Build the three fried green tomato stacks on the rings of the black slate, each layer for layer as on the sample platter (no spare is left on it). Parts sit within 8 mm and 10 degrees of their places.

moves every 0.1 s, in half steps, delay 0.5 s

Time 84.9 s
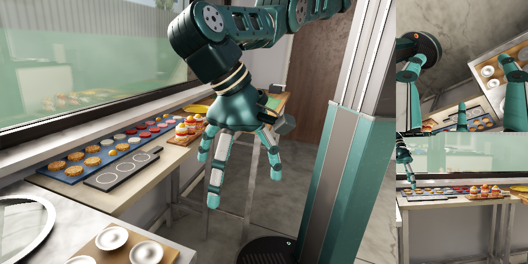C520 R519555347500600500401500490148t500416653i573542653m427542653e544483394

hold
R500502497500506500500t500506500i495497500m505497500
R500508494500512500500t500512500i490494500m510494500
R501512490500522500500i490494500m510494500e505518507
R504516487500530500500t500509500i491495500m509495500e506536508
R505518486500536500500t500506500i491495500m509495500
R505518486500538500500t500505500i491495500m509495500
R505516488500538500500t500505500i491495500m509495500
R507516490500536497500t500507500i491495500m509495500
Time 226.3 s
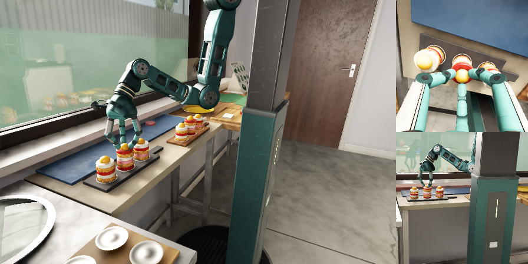C520 R443580437500600500562500578033t500475652i521512652m479512652e508547478

R414470536500502500500
R429482531
R446496524
R471502514
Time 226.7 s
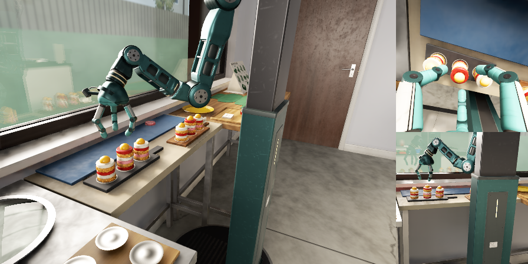C520 R432570442500600500563500578073t500455652i538522652m461522652e496544475

hold
hold
R501500499
hold
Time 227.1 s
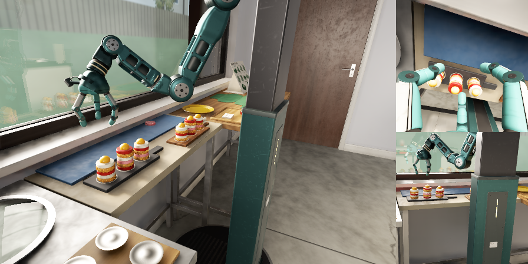C520 R416566449500600500564500577079t500452652i542524652m458524652e483539475

hold
hold
hold
hold
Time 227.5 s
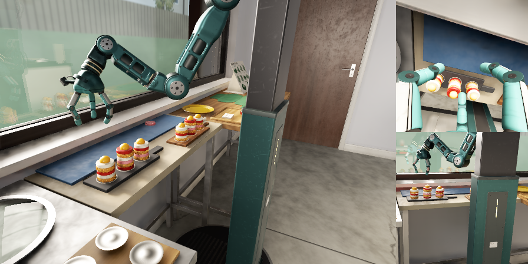C520 R414566450500600500564500577080t500452652i542524652m458524652e482539475

hold
hold
hold
hold
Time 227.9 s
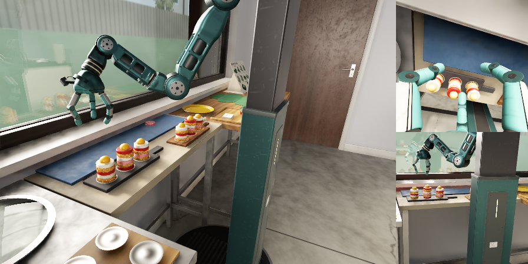C520 R414566450500600500564500577080t500452652i542524652m458524652e482539475

hold
hold
hold
hold
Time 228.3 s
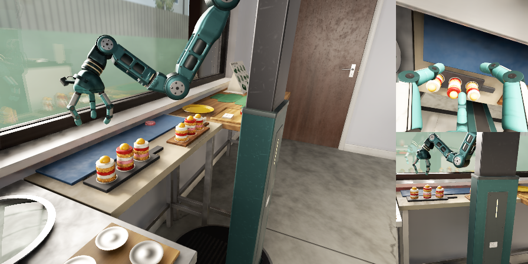C520 R414566450500600500564500577080t500452652i542524652m458524652e482539475

done
